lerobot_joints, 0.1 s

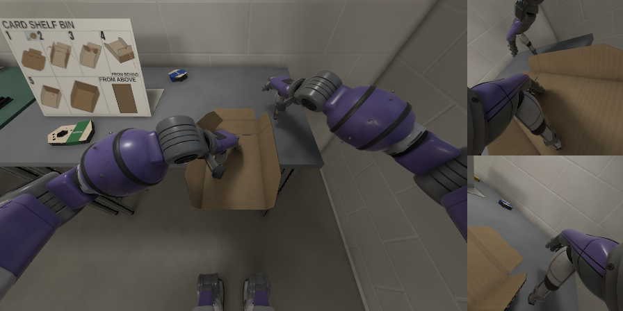R joints 83 43 -60 99 31 -48 42, 650 -134 924, 36 11 -93, 89 27 37, 96, tips 15 -12 123, 21 106 124, 4 107 125, -12 107 122. L joints 71 37 -61 129 33 -80 40, 429 19 875, 4 -1 -100, -82 57 -4, 96, tips 15 13 123, 21 -106 124, 4 -106 125, -12 -107 122. Torso joints 407. Base. Head 0 55. Camera 165 0 1276, 58 0 -82, 0 -100 0
{"right_j1.pos": 82.9, "right_j2.pos": 43.5, "right_j3.pos": -59.8, "right_j4.pos": 98.7, "right_j5.pos": 30.8, "right_j6.pos": -48.0, "right_j7.pos": 41.9, "right_grip.pos": 100, "right_thumb_x.pos": 15.3, "right_thumb_y.pos": -12.0, "right_thumb_z.pos": 122.7, "right_index_x.pos": 21.2, "right_index_y.pos": 105.8, "right_index_z.pos": 124.2, "right_middle_x.pos": 3.7, "right_middle_y.pos": 106.6, "right_middle_z.pos": 125.3, "right_ring_x.pos": -12.5, "right_ring_y.pos": 106.8, "right_ring_z.pos": 121.6, "left_j1.pos": 70.8, "left_j2.pos": 36.5, "left_j3.pos": -60.6, "left_j4.pos": 129.2, "left_j5.pos": 32.9, "left_j6.pos": -80.0, "left_j7.pos": 39.9, "left_grip.pos": 100, "left_thumb_x.pos": 15.0, "left_thumb_y.pos": 12.8, "left_thumb_z.pos": 122.6, "left_index_x.pos": 21.1, "left_index_y.pos": -105.7, "left_index_z.pos": 124.2, "left_middle_x.pos": 4.1, "left_middle_y.pos": -106.1, "left_middle_z.pos": 125.4, "left_ring_x.pos": -12.5, "left_ring_y.pos": -106.8, "left_ring_z.pos": 121.6, "t1.pos": 406.5, "forward.pos": 0.0, "left.pos": 0.0, "turn_left.pos": 0.0, "pan.pos": 0.0, "tilt.pos": 54.9}

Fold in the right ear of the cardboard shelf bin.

{"right_j1.pos": 83.1, "right_j2.pos": 40.8, "right_j3.pos": -59.9, "right_j4.pos": 97.9, "right_j5.pos": 29.1, "right_j6.pos": -49.5, "right_j7.pos": 42.6, "right_grip.pos": 100, "right_thumb_x.pos": 15.9, "right_thumb_y.pos": -11.1, "right_thumb_z.pos": 123.4, "right_index_x.pos": 21.3, "right_index_y.pos": 105.4, "right_index_z.pos": 124.0, "right_middle_x.pos": 3.7, "right_middle_y.pos": 106.6, "right_middle_z.pos": 125.2, "right_ring_x.pos": -12.6, "right_ring_y.pos": 106.7, "right_ring_z.pos": 121.6, "left_j1.pos": 70.2, "left_j2.pos": 36.5, "left_j3.pos": -61.2, "left_j4.pos": 127.8, "left_j5.pos": 33.0, "left_j6.pos": -78.9, "left_j7.pos": 39.2, "left_grip.pos": 92, "left_thumb_x.pos": 15.0, "left_thumb_y.pos": 7.3, "left_thumb_z.pos": 123.6, "left_index_x.pos": 21.2, "left_index_y.pos": -105.4, "left_index_z.pos": 124.0, "left_middle_x.pos": 5.7, "left_middle_y.pos": -109.5, "left_middle_z.pos": 125.9, "left_ring_x.pos": -12.6, "left_ring_y.pos": -106.9, "left_ring_z.pos": 121.5, "t1.pos": 406.0, "forward.pos": -0.1, "left.pos": 0.1, "turn_left.pos": 0.0, "pan.pos": 0.0, "tilt.pos": 54.9}
